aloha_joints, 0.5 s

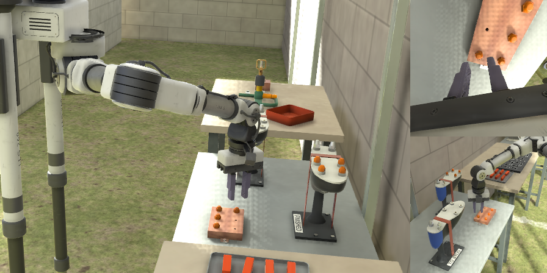R joints 59 100 -106 118 92 -71 -64, 668 -20 759, 0 1 -100, -86 -51 -1, 29. Torso joints 564. Base. Camera 694 -1419 1390, -8 94 -32, 99 10 5
[1.033, 1.739, -1.847, 2.054, 1.597, -1.243, -1.114, 0.26, 0.564, 0.000, 0.000, 0.000]

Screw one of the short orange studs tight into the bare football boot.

[1.027, 1.706, -1.883, 2.044, 1.552, -1.224, -1.109, 0.26, 0.564, 0.000, 0.000, 0.000]
